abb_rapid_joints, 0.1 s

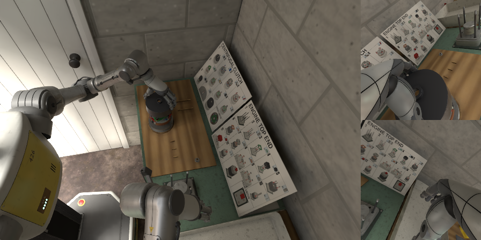R joints 78 53 -53 118 -118 96 -105, 553 -96 311, 0 0 -100, 100 0 0, 104, tips 9 -10 133, 25 112 135, 7 113 135, -11 113 131. L joints 1 49 19 130 67 -95 5, 470 443 181, -8 -5 -100, -92 38 5, 104, tips 8 17 129, 25 -125 127, 7 -126 126, -11 -123 126. Torso joints 731. Base. Camera 511 -262 1041, 6 57 -82, 100 -7 2
T_ROB_R: MoveAbsJ [78.4,52.9,-53.2,117.8,-118.3,96.1,-104.9], vmax, fine, tool0;
T_ROB_R: g_MoveTo 103.7;
T_ROB_R: Set_thumb [8.8,-10.0,133.1];
T_ROB_R: Set_index [24.9,112.2,134.9];
T_ROB_R: Set_middle [6.5,112.7,135.3];
T_ROB_R: Set_ring [-11.4,113.1,131.3];
T_ROB_L: MoveAbsJ [1.2,48.6,19.4,130.3,66.9,-94.8,4.8], vmax, fine, tool0;
T_ROB_L: g_MoveTo 103.7;
T_ROB_L: Set_thumb [8.1,16.6,128.6];
T_ROB_L: Set_index [25.1,-125.0,126.7];
T_ROB_L: Set_middle [6.5,-126.4,126.4];
T_ROB_L: Set_ring [-11.2,-123.1,125.9];
Set_torso [731.4];
Set_base [0.0,0.0,0.0];

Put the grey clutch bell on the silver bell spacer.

T_ROB_R: MoveAbsJ [78.4,53.0,-53.2,117.9,-118.3,96.1,-104.9], vmax, fine, tool0;
T_ROB_L: MoveAbsJ [1.2,48.6,19.5,130.5,66.9,-94.8,4.8], vmax, fine, tool0;
T_ROB_L: Set_thumb [6.1,-6.0,133.2];
T_ROB_L: Set_index [24.0,-114.8,130.5];
T_ROB_L: Set_middle [6.4,-119.1,128.3];
T_ROB_L: Set_ring [-10.4,-117.1,127.8];
